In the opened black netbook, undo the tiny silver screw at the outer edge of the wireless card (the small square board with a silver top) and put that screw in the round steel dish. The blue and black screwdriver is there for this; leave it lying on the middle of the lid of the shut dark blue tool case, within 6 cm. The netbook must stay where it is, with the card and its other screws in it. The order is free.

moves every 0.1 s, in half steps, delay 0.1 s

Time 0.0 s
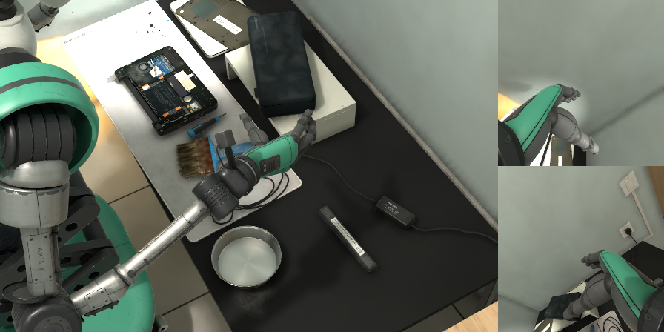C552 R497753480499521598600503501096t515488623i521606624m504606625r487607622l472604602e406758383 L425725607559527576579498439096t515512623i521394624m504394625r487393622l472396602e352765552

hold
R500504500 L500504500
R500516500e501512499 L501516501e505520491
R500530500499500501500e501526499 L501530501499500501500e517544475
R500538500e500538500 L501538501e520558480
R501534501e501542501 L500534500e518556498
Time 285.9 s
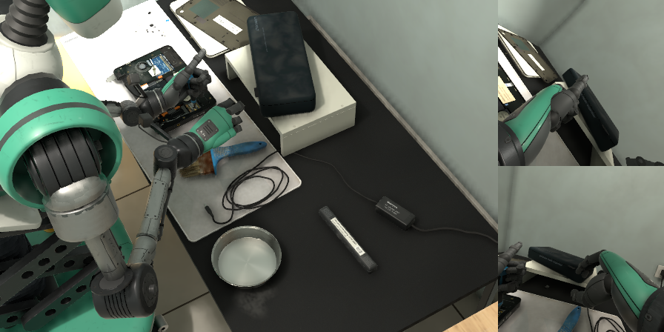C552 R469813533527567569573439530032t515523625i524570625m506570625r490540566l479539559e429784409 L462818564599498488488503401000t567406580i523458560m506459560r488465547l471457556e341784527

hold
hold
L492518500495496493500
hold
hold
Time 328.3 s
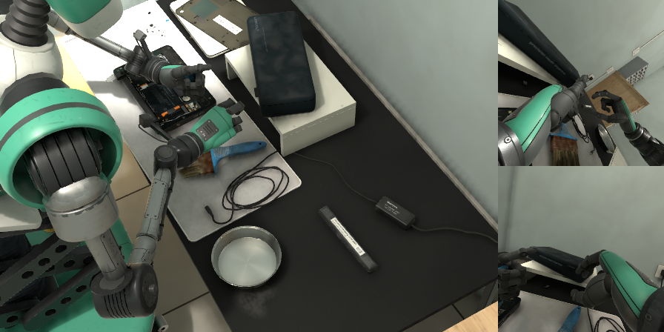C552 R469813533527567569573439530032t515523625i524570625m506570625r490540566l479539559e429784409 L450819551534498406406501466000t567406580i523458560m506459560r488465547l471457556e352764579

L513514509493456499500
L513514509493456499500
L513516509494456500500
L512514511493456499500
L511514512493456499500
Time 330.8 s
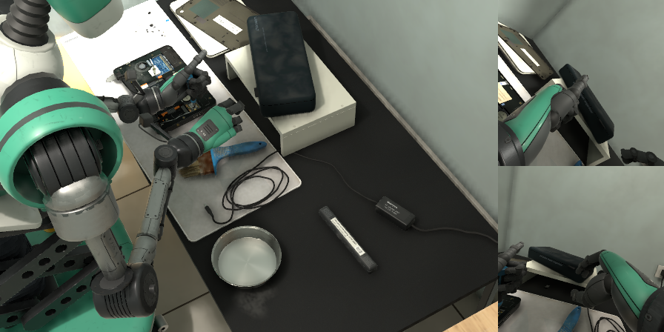C552 R469813533527567569573439530032t515523625i524570625m506570625r490540566l479539559e429784409 L460818560594497465465501406000t567406580i523459560m505460560r488465547l471457556e336781543

L488504484497540497500
L488504487496540499500
L487504488496540499500
L488506487497540500500
L485504487499540499500
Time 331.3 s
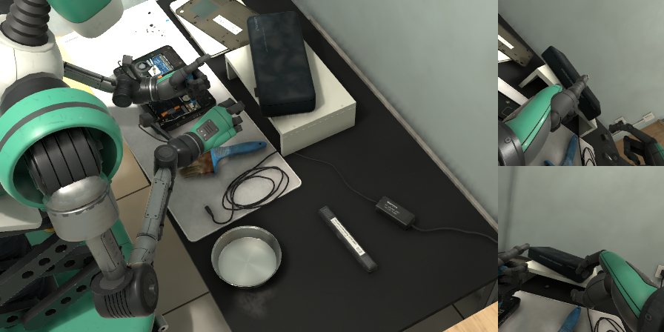C552 R469813533527567569573439530032t515523625i524570625m506570625r490540566l479539559e429784409 L457818555575496434434501425000t567406580i522459560m505459560r488465547l471457556e340771566

L482504490496542499500
L482504490496542499500
L484504491497542500500
L484504491499540499500
L483504492499540499500
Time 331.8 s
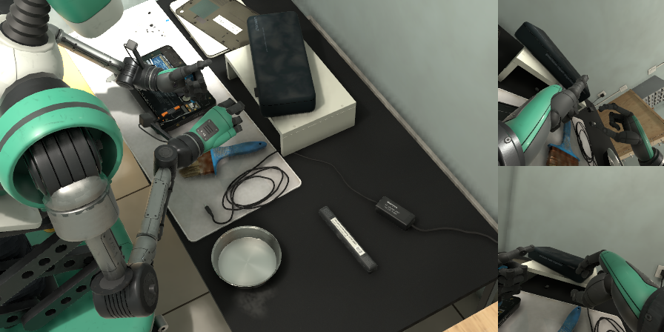C552 R469813533527567569573439530032t515523625i524570625m506570625r490540566l479539559e429784409 L451818552546496411411501454000t567406580i522458560m505459560r488465547l471457556e349765577

L481502494497542500500
L481502494497542500500
L481502497496542499500
L481504497499542499500
L480504498499542499500
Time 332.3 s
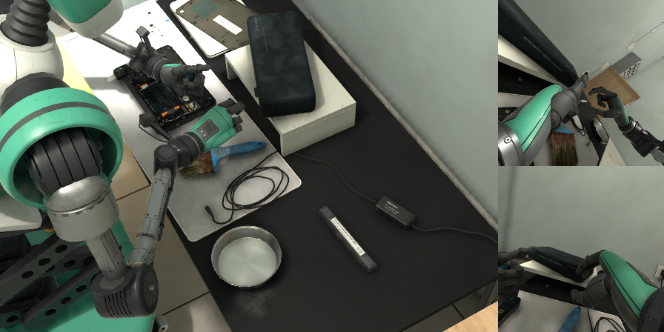C552 R469813533527567569573439530032t515523625i524570625m506570625r490540566l479539559e429784409 L445818551511496401401501489000t567406580i522458560m505459560r488465547l471457556e360763581

L482502500497542500500
L482502502497542500500
L483502504497542500500
L487502502497530500500
hold
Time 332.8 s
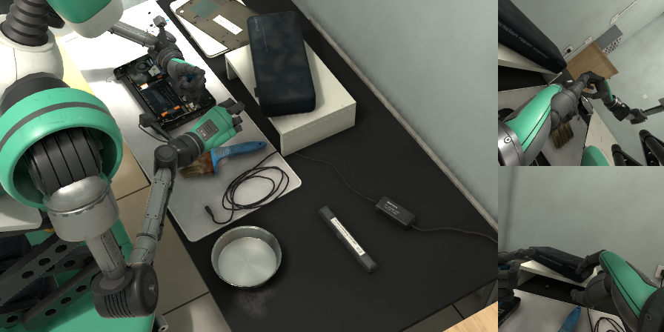C552 R469814533527567569573439530032t515523625i524570625m506570625r490540566l479539559e429784409 L439818551477495403403501523000t567406580i522458560m505459560r488465547l471457556e375764579

hold
hold
hold
L501506499
L501508499
L500510497
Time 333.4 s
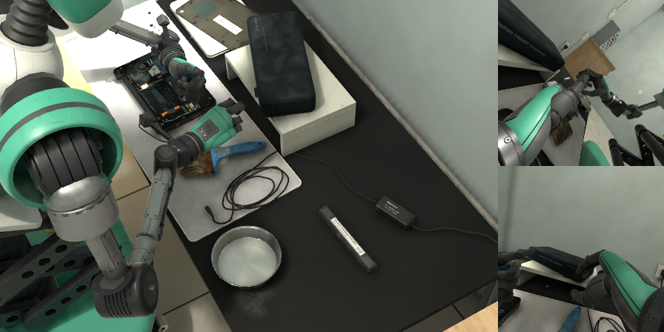C552 R469813533527567569573439530032t515523625i524570625m506570625r490540566l479539559e429784409 L439818552475495403403501525000t567406580i523458560m505459560r488465547l471457556e376765578

hold
L503512497497490500500
L511512497496472502500
L515512495496462502500
L517510499493458502500
